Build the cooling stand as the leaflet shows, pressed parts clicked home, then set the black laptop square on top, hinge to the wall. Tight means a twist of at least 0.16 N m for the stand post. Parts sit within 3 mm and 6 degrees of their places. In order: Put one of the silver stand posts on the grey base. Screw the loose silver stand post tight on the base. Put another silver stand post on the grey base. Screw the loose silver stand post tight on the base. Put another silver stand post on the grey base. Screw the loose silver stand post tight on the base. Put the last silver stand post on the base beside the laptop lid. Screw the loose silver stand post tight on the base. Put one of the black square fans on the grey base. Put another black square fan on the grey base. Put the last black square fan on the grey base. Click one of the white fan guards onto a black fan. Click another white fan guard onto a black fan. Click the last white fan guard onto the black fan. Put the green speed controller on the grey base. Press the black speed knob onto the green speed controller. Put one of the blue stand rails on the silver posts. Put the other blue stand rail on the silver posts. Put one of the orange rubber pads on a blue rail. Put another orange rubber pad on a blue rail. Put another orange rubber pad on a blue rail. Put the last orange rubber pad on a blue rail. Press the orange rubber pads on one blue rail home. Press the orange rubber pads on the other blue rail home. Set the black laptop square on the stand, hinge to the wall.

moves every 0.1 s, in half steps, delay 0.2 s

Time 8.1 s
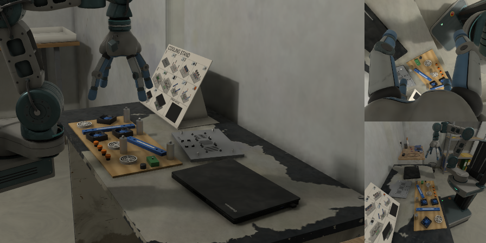C519 R458588574500600500434500575160t500407658i593500658m500593658r407500658e389532557

hold
R500494500
R500482500e500482500
R500466500e499464502
R500450500e499452497
R498442499e503452490
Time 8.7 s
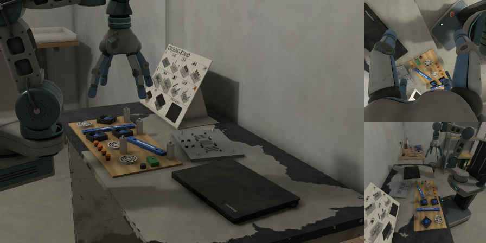C519 R458584574500600500434500575160t500407658i593500658m500593658r407500658e389528557

R498444499e501452494
R501450503e502454496
R501456503e501454503
R500468500e498458513
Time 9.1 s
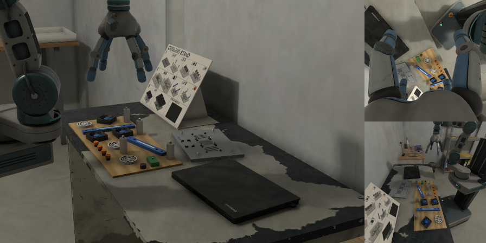C519 R458573574500600500434501575160t500407658i593500658m500593658r407500658e389518555

Re496478512
R500496500
hold
hold
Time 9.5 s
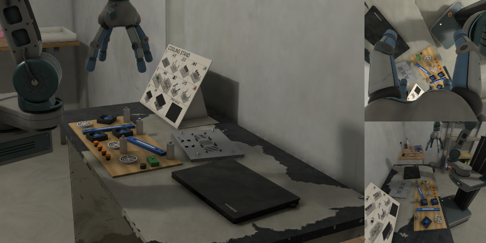C519 R458569574500600500434500575160t500407658i593500658m500593658r407500658e389512557

hold
B501500499
B510500489
B524499471
B537498455
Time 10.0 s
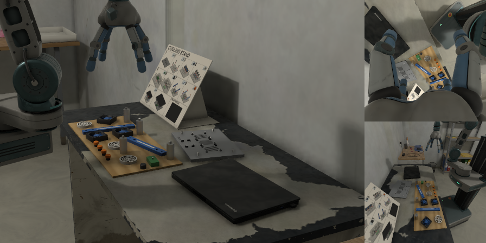C519 R458569574500600500434500575160t500407658i593500658m500593658r407500658e390513558

B540498453
B533499463
B518500480
hold
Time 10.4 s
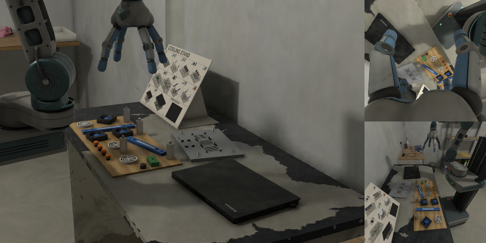C519 R470569571500600500444500583160t500407658i593500658m500593658r407500658e400512563

hold
hold
hold
hold
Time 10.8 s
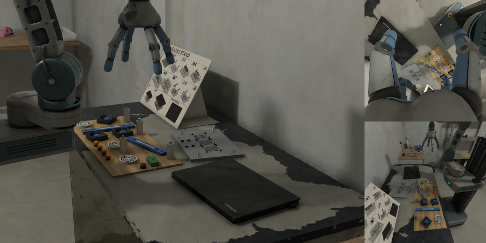C519 R471569570500600500446500584160t500407658i593500658m500593658r407500658e401512564

hold
hold
R505514510500504500500t500502500i498500500m500498500r502500500e498510544
R509528524500508500500t500512500i488500500m500488500r512500500e498518571
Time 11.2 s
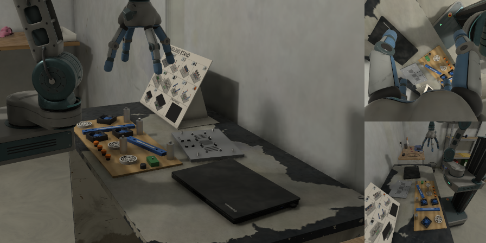C519 R471569570500600500446500584160t500407658i593500658m500593658r407500658e401512564

R514548549500514500500e502516570
R516570566498520499500t500511499i489500499m500489499r511500499e514508549
R523592577498526499500t500511499i490500499m500490499r510500499
R529602585498528499500t500512500i489500500m500489500r511500500
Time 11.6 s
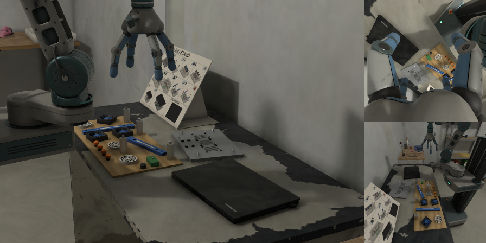C519 R473577577500600501453499588146t500418658i583500658m500583658r417500658e402515576

R529604587500528500500t500513500i488500500m500488500r512500500
R527604586501528498500t500513500i488500500m500488500r512500500
R529604587501528498500t500512500i488500500m500488500r512500500
R529604587501528498500t500512500i488500500m500488500r512500500
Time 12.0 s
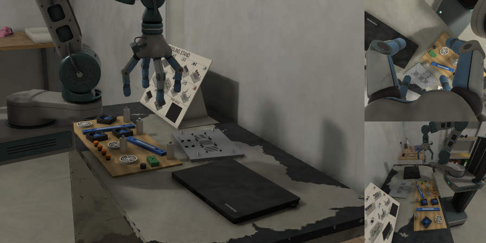C519 R479598594499600500471500596118t500433657i570500658m500570658r430500658e413512583

R529602587501528498500t500512500i488500500m500488500r512500500
R529600585501528498500t500512500i488500500m500488500r512500500
R526592576501526498500t500512500i488500500m500488500r512500500
R521578564501520498500t500512500i488500500m500488500r512500500
